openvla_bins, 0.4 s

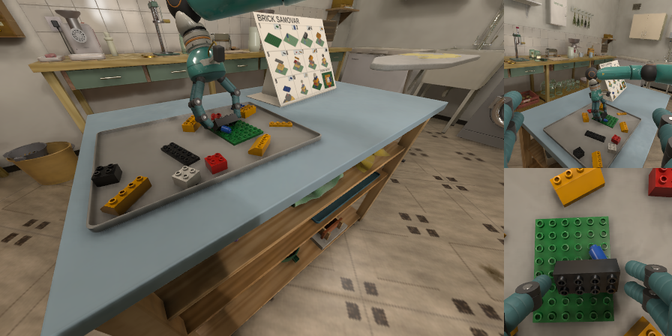R -75 -129 427, 27 90 34, -73 42 -53, 74, tips 0 -46 146, 12 45 147, -12 45 146. L -319 -108 -111, 29 -53 79, 96 14 -25, 126, tips 0 75 145, 12 -74 147, -12 -74 147. Base. Head -46 38. Camera 982, 0 -79 -61

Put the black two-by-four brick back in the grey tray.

129 132 130 128 128 128 146 128 130 128 128 126 128 128 125 127 128 128 128 128 128 128 255 128 128 128 128 128 128 128 128 128 128 128 128 128 128
